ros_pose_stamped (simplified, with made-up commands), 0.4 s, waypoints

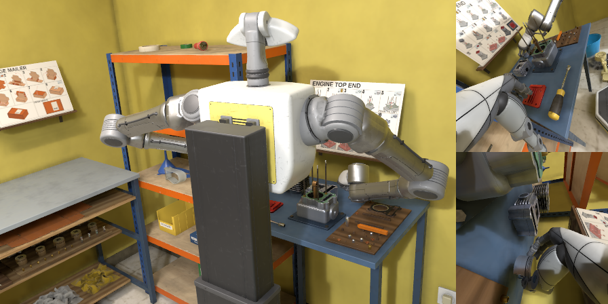R 670 -28 57, 72 -14 -68, 25 97 6, 44, tips 13 19 134, 26 77 135, 7 81 135, -12 47 60. L 337 356 119, 1 0 -100, -75 67 0, 104, tips 9 10 133, 25 -112 135, 6 -113 135, -11 -113 131. Base. Camera -943 -703 817, 73 61 -31, 62 -78 -8
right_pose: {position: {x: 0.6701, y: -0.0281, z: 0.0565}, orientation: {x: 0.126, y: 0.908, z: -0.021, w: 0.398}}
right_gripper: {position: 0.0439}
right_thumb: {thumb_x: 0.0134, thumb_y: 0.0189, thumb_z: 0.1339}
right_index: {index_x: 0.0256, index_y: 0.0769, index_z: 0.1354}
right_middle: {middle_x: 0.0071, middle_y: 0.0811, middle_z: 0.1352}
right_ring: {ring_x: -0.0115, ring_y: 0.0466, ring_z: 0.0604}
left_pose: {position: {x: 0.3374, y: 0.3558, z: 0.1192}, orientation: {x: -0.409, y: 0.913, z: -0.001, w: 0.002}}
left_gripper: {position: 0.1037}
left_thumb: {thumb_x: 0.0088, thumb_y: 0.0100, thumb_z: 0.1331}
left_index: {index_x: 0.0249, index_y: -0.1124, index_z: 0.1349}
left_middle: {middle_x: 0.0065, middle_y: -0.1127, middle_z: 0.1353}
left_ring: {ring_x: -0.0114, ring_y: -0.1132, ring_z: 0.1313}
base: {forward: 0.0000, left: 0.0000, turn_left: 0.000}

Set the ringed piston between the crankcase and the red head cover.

right_pose: {position: {x: 0.5705, y: -0.0590, z: 0.1350}, orientation: {x: 0.213, y: 0.891, z: -0.061, w: 0.397}}
right_gripper: {position: 0.0290}
right_thumb: {thumb_x: 0.0153, thumb_y: 0.0425, thumb_z: 0.1287}
right_index: {index_x: 0.0239, index_y: 0.0643, index_z: 0.1326}
right_middle: {middle_x: 0.0068, middle_y: 0.0695, middle_z: 0.1320}
right_ring: {ring_x: -0.0115, ring_y: 0.0467, ring_z: 0.0604}
left_pose: {position: {x: 0.3375, y: 0.3561, z: 0.1191}, orientation: {x: -0.408, y: 0.913, z: -0.001, w: 0.002}}
left_thumb: {thumb_x: 0.0088, thumb_y: 0.0099, thumb_z: 0.1331}
left_index: {index_x: 0.0249, index_y: -0.1125, index_z: 0.1348}
left_middle: {middle_x: 0.0065, middle_y: -0.1125, middle_z: 0.1353}
